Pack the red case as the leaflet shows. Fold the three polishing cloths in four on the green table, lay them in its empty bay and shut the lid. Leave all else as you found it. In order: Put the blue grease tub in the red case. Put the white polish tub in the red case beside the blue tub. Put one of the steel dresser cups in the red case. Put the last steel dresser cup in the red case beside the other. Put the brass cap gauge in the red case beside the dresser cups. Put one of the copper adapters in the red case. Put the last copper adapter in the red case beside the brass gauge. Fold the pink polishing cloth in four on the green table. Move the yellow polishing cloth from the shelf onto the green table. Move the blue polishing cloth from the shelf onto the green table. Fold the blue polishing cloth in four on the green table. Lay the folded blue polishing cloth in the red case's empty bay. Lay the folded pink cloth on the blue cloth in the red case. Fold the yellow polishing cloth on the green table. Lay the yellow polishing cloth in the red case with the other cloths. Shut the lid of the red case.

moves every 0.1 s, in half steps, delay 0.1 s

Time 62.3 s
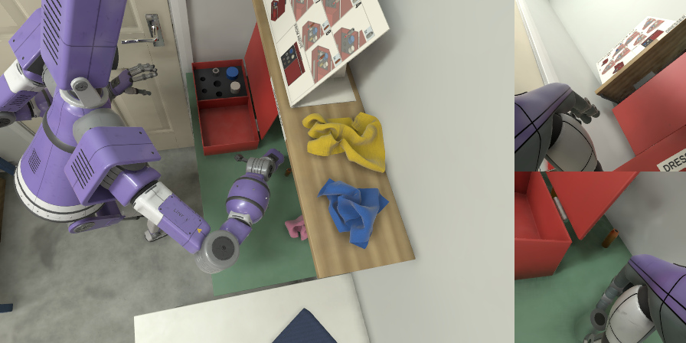C568 R538770360500600500562500578016t515524624i515566625m506544574r490540566e495703273 L426755433587538532465593487096t515512623i521394624m504394625r487393622e320729381

Rt500504500
Rt500501500i500499500
Rt501506499i501494498m500500499r500500499
Rt501511497i501490496m500500497r500500497
Rt501513497i502488496
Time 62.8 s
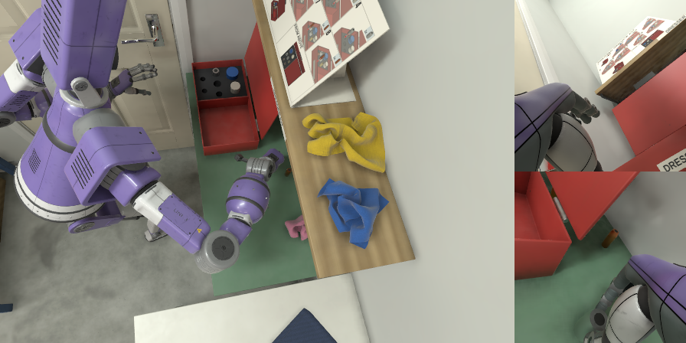C568 R538770360500600500562500578013t515526624i515565625m506544573r490540564e495703273 L426755433587538532465593487096t515512623i521394624m504394625r487393622e320729381

Rt501514497i502487497m500500497r500500497
Ri502487497m500500497r500500497
Rm500500497
Rm500500497r500500497
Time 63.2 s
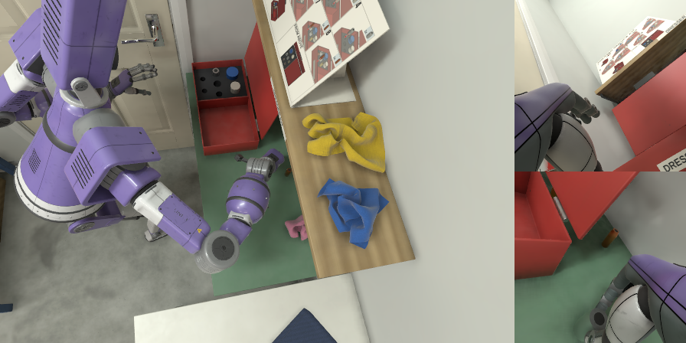C568 R538770360500600500562500578013t515526624i515564625m506544569r490541560e495703273 L426755433587538532465593487096t515512623i521394624m504394625r487393622e320729381

hold
R500496500i502487496m500500497r500501497
R498486501
R496470499m500500497
